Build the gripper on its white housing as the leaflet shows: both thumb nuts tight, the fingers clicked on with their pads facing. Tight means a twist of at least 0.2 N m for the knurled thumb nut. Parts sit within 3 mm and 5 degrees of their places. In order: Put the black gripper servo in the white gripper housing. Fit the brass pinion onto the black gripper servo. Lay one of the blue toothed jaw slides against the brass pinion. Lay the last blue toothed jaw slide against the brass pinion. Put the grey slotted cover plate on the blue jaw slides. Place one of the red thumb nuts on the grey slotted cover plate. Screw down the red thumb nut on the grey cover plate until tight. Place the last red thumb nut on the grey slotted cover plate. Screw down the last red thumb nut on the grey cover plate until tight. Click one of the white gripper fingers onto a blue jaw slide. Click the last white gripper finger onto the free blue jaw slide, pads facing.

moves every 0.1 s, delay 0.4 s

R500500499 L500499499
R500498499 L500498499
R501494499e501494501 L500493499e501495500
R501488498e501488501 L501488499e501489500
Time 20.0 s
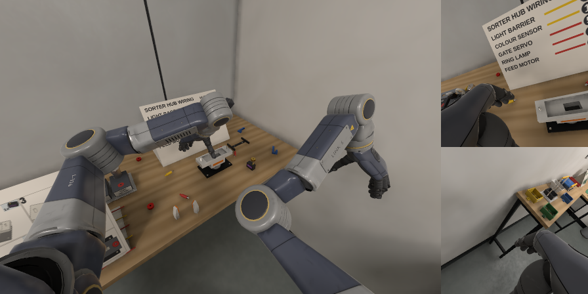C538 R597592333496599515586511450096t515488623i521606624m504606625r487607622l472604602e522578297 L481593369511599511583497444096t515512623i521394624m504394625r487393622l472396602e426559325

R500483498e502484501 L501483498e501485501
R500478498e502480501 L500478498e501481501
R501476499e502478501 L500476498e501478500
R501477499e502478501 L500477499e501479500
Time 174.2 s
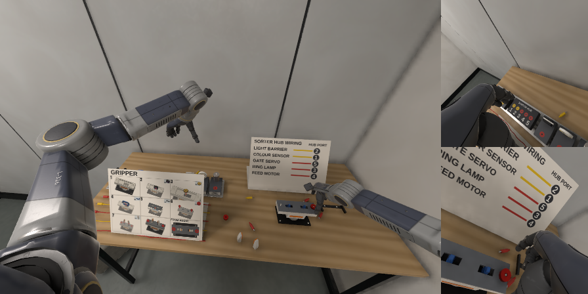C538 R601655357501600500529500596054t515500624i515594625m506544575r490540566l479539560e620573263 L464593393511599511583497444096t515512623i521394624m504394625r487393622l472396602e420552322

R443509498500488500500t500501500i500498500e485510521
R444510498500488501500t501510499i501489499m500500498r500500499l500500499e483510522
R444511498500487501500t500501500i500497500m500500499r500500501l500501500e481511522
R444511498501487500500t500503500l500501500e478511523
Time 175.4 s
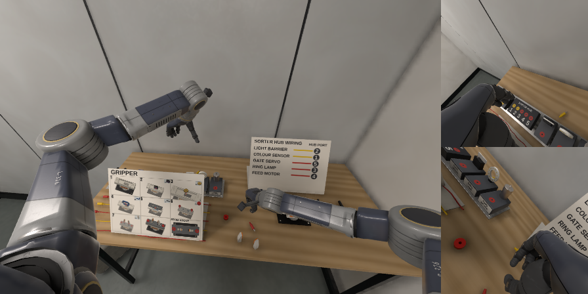C538 R528667356500600499473501596012t515528623i516565624m506543574r490540565l478539559e595584289 L464593393511599511583497444096t515512623i521394624m504394625r487393622l472396602e421552321

R480514498500496501500
R490510498501497500500
R497504499
hold
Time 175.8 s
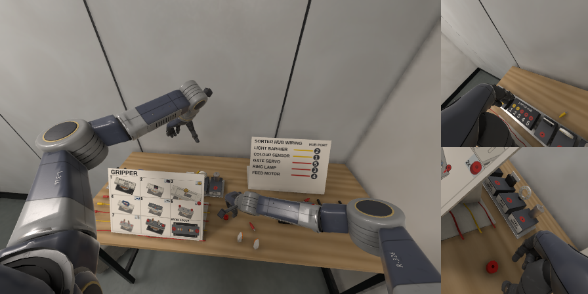C538 R509674355500600499459501591022t515521624i515572625m506543574r490540566l478539560e581588295 L464593393511599511583497444096t515512623i521394624m504394625r487393622l472396602e421552321

hold
hold
hold
R501499498
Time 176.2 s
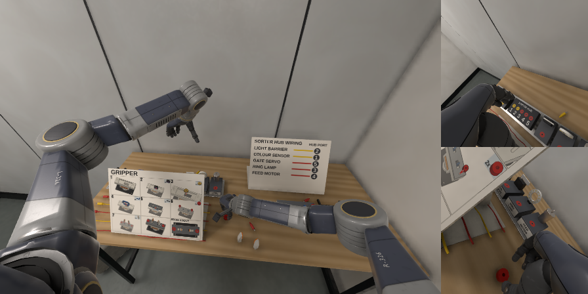C538 R506677356500600500456500590022t515521624i515572625m506543574r490540566l478539560e578590296 L464593393511599511583497444096t515512623i521394624m504394625r487393622l472396602e421552321

R502499498
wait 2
R501500499
R501508499
R500516498
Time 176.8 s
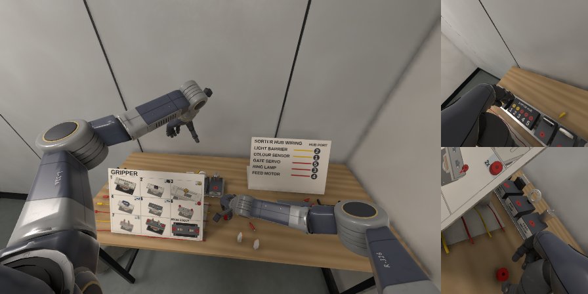C538 R506677355500600500456500590022t515521624i515572625m506543574r490540566l478539560e579590296 L464593393511599511583497444096t515512623i521394624m504394625r487393622l472396602e421552322

R500517498
R500514499
R501508499
hold
hold
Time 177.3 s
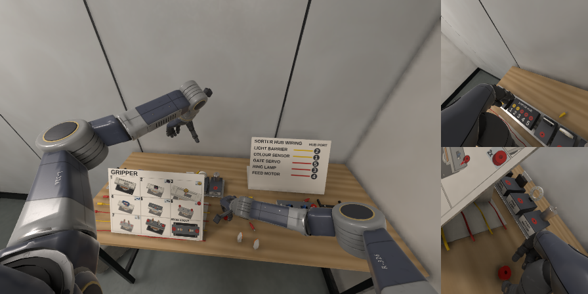C538 R506682355500600500456500590022t515521624i515572625m506543574r490540566l478539560e577594295 L464593393511599511583497444096t515512623i521394624m504394625r487393622l472396602e421552321

Rt500504500i500497500
Rt500511500i500490500
Ri500490500
Rt501503500i501497500m500500499r500500499
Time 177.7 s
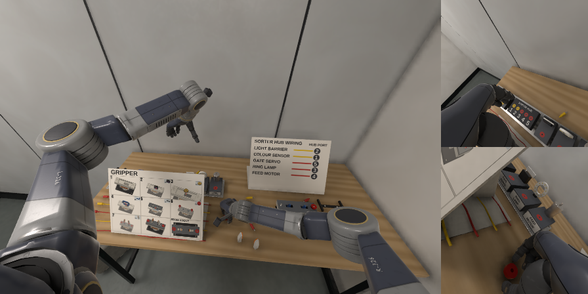C538 R506685355500600500456500590022t515521624i515572625m506543574r490540566l478539560e576595294 L464593393511599511583497444096t515512623i521394624m504394625r487393622l472396602e421552322

Rt501506498i501495498m500500497r500500497l501501498
Rt501507498i501494498
Rt501508498i501493498m500500497r500500497l501501497
Rm500500497r500500497
Rm500500497r500500497l500500498
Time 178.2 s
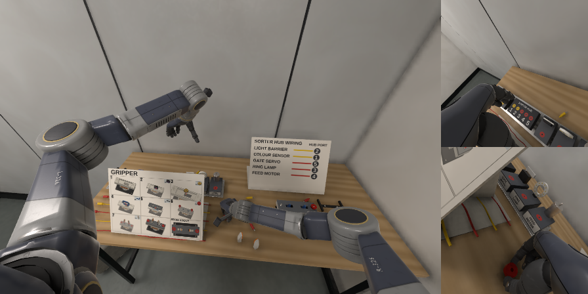C538 R506685355500600500456500590011t515528624i515566625m506543574r490540566l478539560e576595294 L464593393511599511583497444096t515512623i521394624m504394625r487393622l472396602e421552321

Rm500500497r500500497l500500498
Rm500500497r500500497l500500498
R500498498
R502489499m500500497r500501497l500501498e503491503
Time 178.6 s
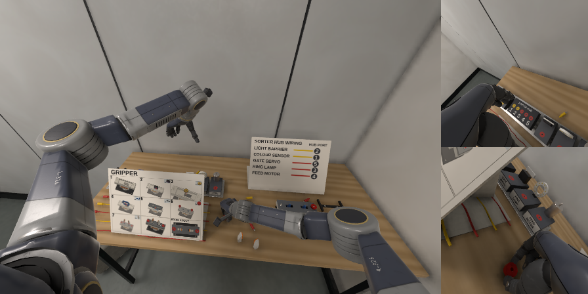C538 R506685355500600500456500590010t515530624i516565625m507544570r490540562l479540556e576595294 L464593393511599511583497444096t515512623i521394624m504394625r487393622l472396602e421552321

R507479500500501501500e510485503
R520473500500504501500m500500497l500501498e521483499
R533471500500506500500
R543473501500507500500m500501498r500501499l500501498
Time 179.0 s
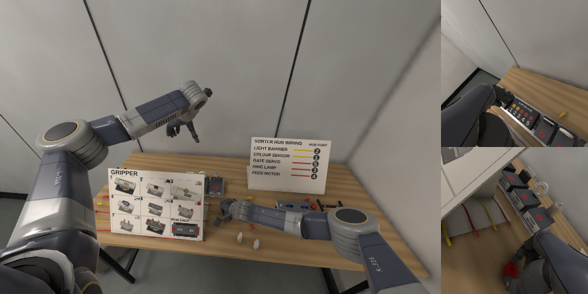C538 R506684355500600500456500590010t515530624i516565625m507544567r490540559l479540554e577594295 L464593393511599511583497444096t515512623i521394624m504394625r487393622l472396602e421552321

R549475502499507500500
R552477502499508500500e531480486
R552479502500508500500r499501499e530478484
R552481502500508500500e527480483
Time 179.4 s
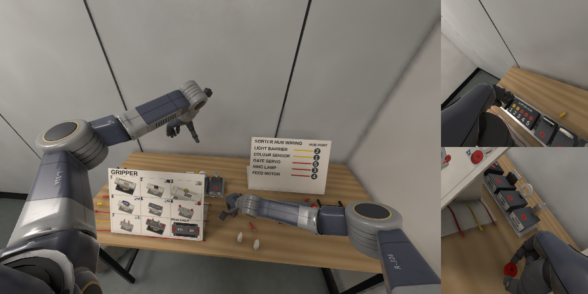C538 R517673356499600500463499593010t515530624i516565625m507544563r490541557l478541552e590587292 L464593393511599511583497444096t515512623i521394624m504394625r487393622l472396602e421552321

R552482502499509500500e524483482
R551484502499509500500e521485482
R550487502500508500500e518486483
R543493501500507499500e513491486
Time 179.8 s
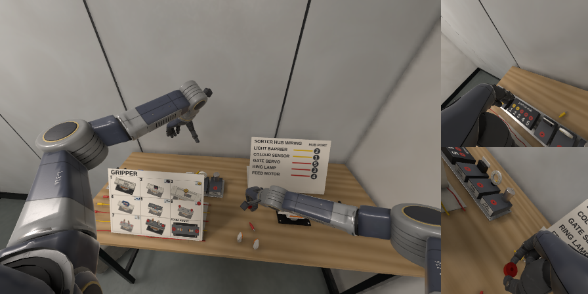C538 R540663358499600500474500597010t515530624i516565625m507545563r490542556l478542551e603578284 L464593393511599511583497444096t515512623i521394624m504394625r487393622l472396602e421552321

R534499501500506499500e508498490
R522507501e502503497
R510512500500502500500
R504508499
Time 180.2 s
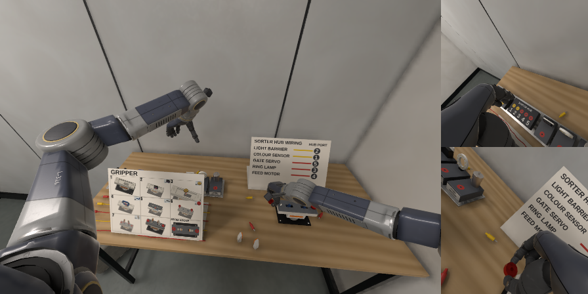C538 R562657359499600500487500599010t515530624i516565625m507545563r490542556l478542550e612572276 L464593393511599511583497444096t515512623i521394624m504394625r487393622l472396602e420552322

hold
hold
hold
hold
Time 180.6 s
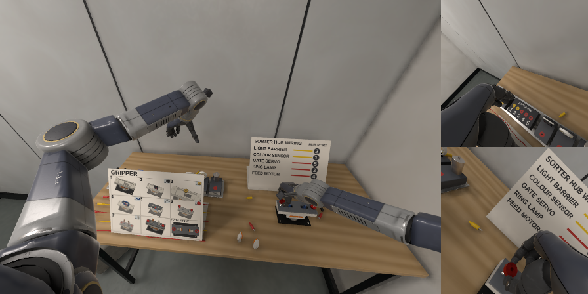C538 R571660359499600500492500600010t515530624i516565625m507545563r490542556l478542550e613574274 L464593393511599511583497444096t515512623i521394624m504394625r487393622l472396602e420552322

R499500499
R498500499
hold
R499499499
hold
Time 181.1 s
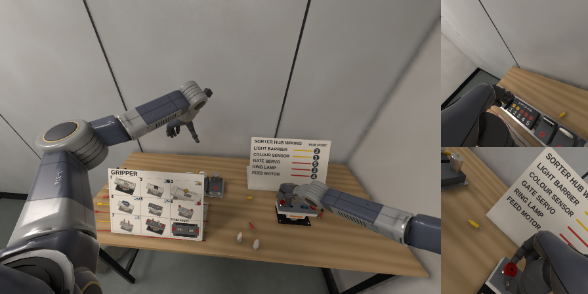C538 R571661359500600500492500600010t515530624i516565625m507545563r490542556l478542550e613574274 L464593393511599511583497444096t515512623i521394624m504394625r487393622l472396602e420552322

hold
R500501499
R499503500500499499500
R499504499
R500504499
R500505499
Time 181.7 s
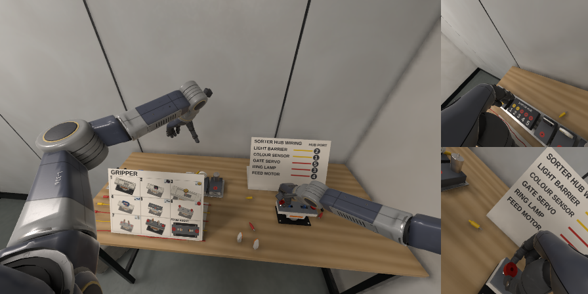C538 R570661359500600500492500600010t515530624i516565625m507545563r490542556l478542550e613575274 L464593393511599511583497444096t515512623i521394624m504394625r487393622l472396602e420552322

R499505498
hold
hold
hold
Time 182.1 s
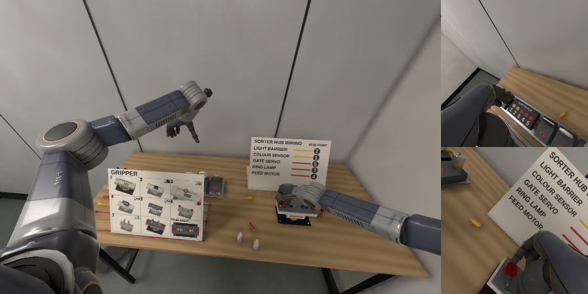C538 R571663360500600500491500600010t515530624i516565625m507545563r490542556l478542550e612576275 L464593393511599511583497444096t515512623i521394624m504394625r487393622l472396602e420552322

Rt501505499i500495499
Rt500502500i500498500
Rt500499500i500501500
Rt500498500i500502500
Rt500497500i500503500
hold
Rt500497500i500501500m500499503r500499502l500499501
Rt500497500i500501500m500499506r500498506l501498505
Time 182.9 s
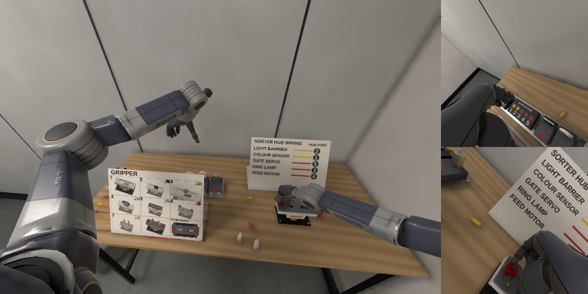C538 R570664360500600500491500600013t515528624i515567625m507545563r490542556l478542550e612577275 L464593393511599511583497444096t515512623i521394624m504394625r487393622l472396602e420552322

R499499499m500500507r500499505l500499504
R494500499i500501500m500500506l501498504
R487500498m500500506r500500502l501499504
R485499496m500500502r500500502l501499504
R487499493t501503500i500497500m499500503r500499505l500500504
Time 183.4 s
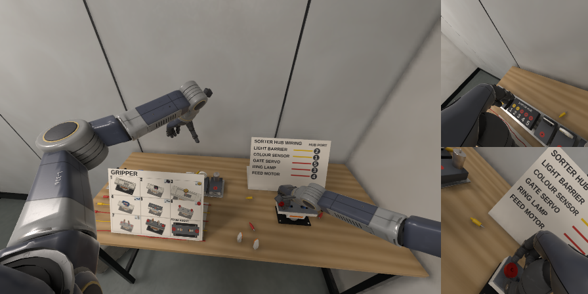C538 R570664360500600500491500600017t514525624i515569625m507544568r490541560l478540554e612577275 L464593393511599511583497444096t515512623i521394624m504394625r487393622l472396602e420552322

R495500489t501504500l500500502e501500499
R504500486i499496500m500500502
R515499489i500498500
R521499494t500506499i500494499m500500498r500501498l501500498
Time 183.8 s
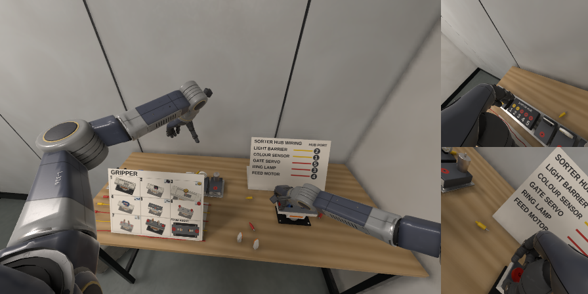C538 R565664358500600500491500600017t515525624i515569625m506544572r490541564l479539559e611578276 L464593393511599511583497444096t515512623i521394624m504394625r487393622l472396602e421552321

R526500500t500499500i500499500m499500500r500501500l501500500
R532500505t500503499i499493498m500500499r500500499l500500499
R532500511t500505499i498491498m500500497r500500497l500500498e499490504
R530501515r500500497l501500497e495493509
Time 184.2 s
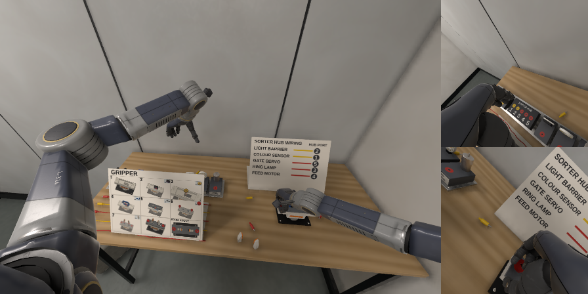C538 R568664354499600500490500600012t515529624i517568626m506544574r490540566l478539559e614577272 L464593393511599511583497444096t515512623i521394624m504394625r487393622l472396602e421552322

R510501513m500500497r500500497l501501497e492499511
R496499513t500494502i499504501m500500502r500500502l500500502e489502514
R482498509m500500502r500500502e489502513
R475498504m500500502l500500503e490503511
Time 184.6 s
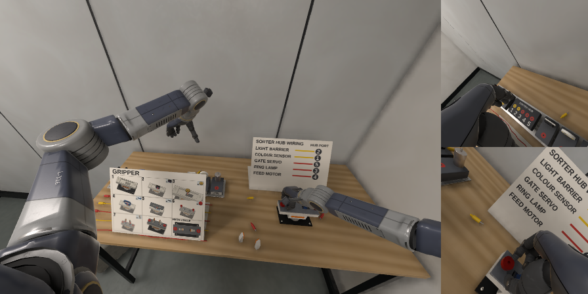C538 R577664359500600499491501600004t515534623i516562624m506544571r490540563l479539557e615574273 L464593393511599511583497444096t515512623i521394624m504394625r487393622l472396602e422552321

R474499498t500498500m500500502r500500502e493504507
R473499493t506502500m500500502e494505506
R479499489t510508499e499504500
R492500486t507508499e503502496
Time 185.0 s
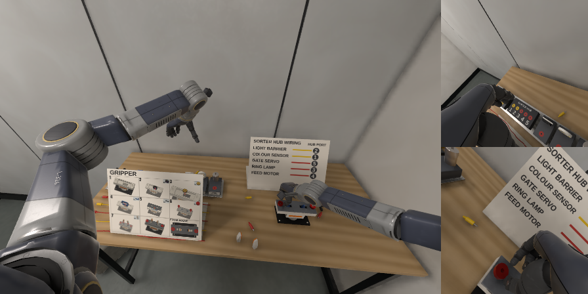C538 R572664363501600499491501600013t509527625i515565625m506543572r490540564l478539559e610575278 L463593393511599511583497444096t515512623i521394624m504394625r487393622l472396602e420552322

R500500483t502502500
R506500483t499500500
R514500488
R521500495
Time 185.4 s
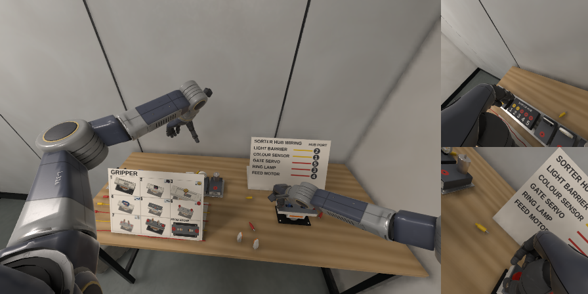C538 R564664359500600500491500600011t516529624i515566625m506543574r490540566l479539559e610576278 L464593393511599511583497444096t515512623i521394624m504394625r487393622l472396602e421552322

R525499500
R532500505i499498499e502488500
R532500512e498490505
R530500516i496495499e495495508
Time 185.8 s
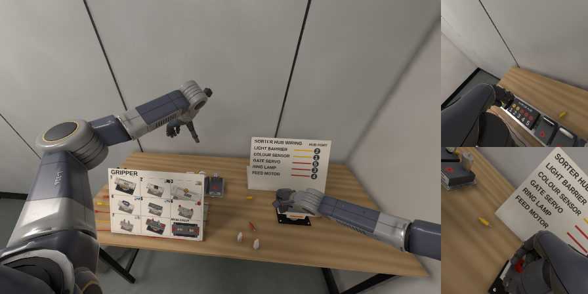C538 R568664354499600500490500600012t515529624i517567626m506543574r490540566l479539559e614576273 L464593393511599511583497444096t515512623i521394624m504394625r487393622l472396602e421552322

R510501514i498489498e491500512
R496499514i499498500e488501515
R483498509
R475498503
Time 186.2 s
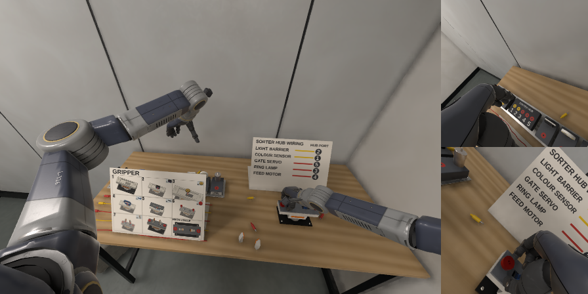C538 R577664359500600499491501600012t515529624i516567625m506543574r490540566l479539559e614572274 L464593393511599511583497444096t515512623i521394624m504394625r487393622l472396602e422552321

R474498498i500501500
R473499494t506502500
R478499489t509508500
R490499485t508510499e504501495
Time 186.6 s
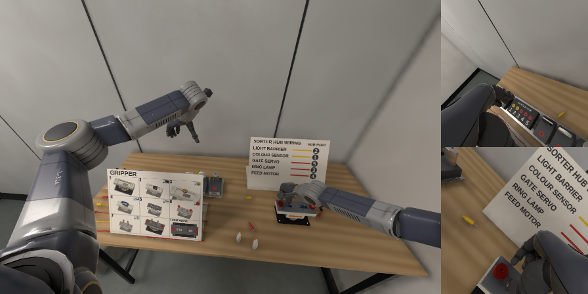C538 R572664363501600499491501600013t509526624i515565625m506543574r490540566l479539559e609573279 L463593393511599511583497444096t515512623i521394624m504394625r487393622l472396602e420552322

R500499483t502502500e507499492
R506499484e508498491
R515500488t499499500
R522500494t499499500
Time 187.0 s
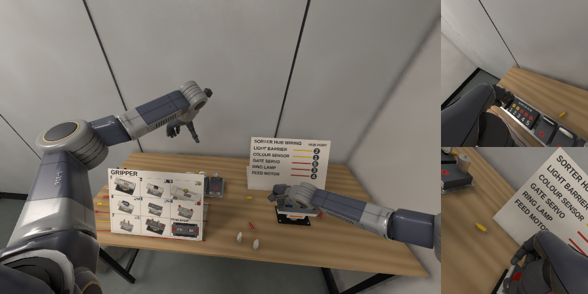C538 R564664359500600500491500600011t515529624i515565625m506544574r490540566l479539559e610575278 L464593393511599511583497444096t515512623i521394624m504394625r487393622l472396602e421553322

R525500500
R531500505i499498500
R532500511
R527501515i496492498e494493509
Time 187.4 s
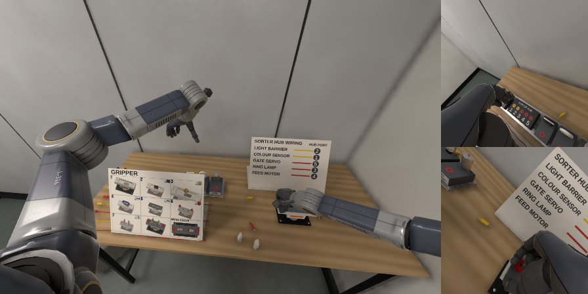C538 R568664354499600500490500599012t516529624i517567626m506544574r490540566l479539559e614574274 L464593393511599511583497444096t515512623i521394624m504394625r487393622l472396602e421552322

R505501514500501501500i498491498e490497513
R495499514i499498499e488502515
R483498509i500501500e488503514
R476498503e490503511
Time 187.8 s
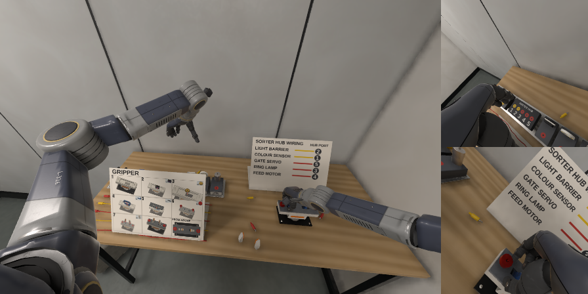C538 R577664359500600499491501600012t516528624i516566626m506544574r490540566l479539559e613571275 L464593393511599511583497444096t515512623i521394624m504394625r487393622l472396602e421552321

R475499498e492504508
R473499493t506503500
R479499489t510508500
R490499486t507509499
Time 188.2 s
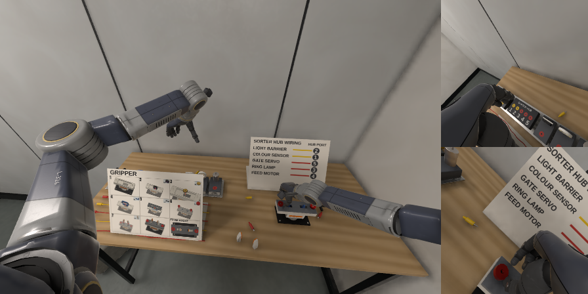C538 R572664363501600499492501600014t510526624i515565625m506544574r490540566l479539559e609571280 L464593393511599511583497444096t515512623i521394624m504394625r487393622l472396602e420552321

R499500483t501502500
R506500483
R515500488t498499500e508496491
R521499494t499499500e506492494
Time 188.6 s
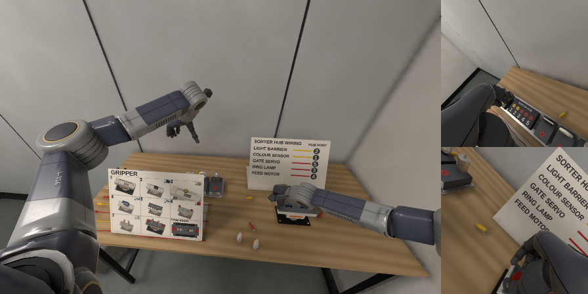C538 R564664359500600499491501600011t516529624i515565625m506544574r490540566l479539559e609573279 L464594393511599511583497444096t515512623i521394624m504394625r487393622l472396602e421553322

R525499500e503490498
R532500505i499498500e502489499
R532500512e497491505
R529500516e494494508
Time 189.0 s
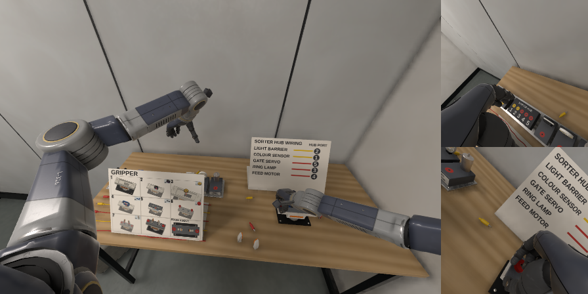C538 R567664354498600500490500600012t515529624i517567626m506544574r490540566l479539559e613572275 L464593393511599511583497444096t515512623i521394624m504394625r487393622l472396602e421552322

R507501514i499491498e489499514
R494499514i499498499
R483497509i499500500
R476498503
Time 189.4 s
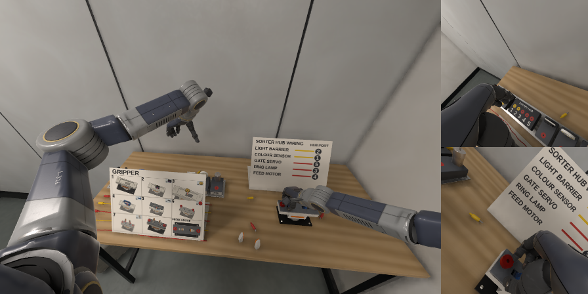C538 R577664359500600499491501600012t515528624i516567626m506544574r490540566l479539559e613569276 L464593393511599511583497444096t515512623i521394624m504394625r487393622l472396602e421552321

R474499498
R473499494
R479499489t510509500
R491500485t507509499e503500497
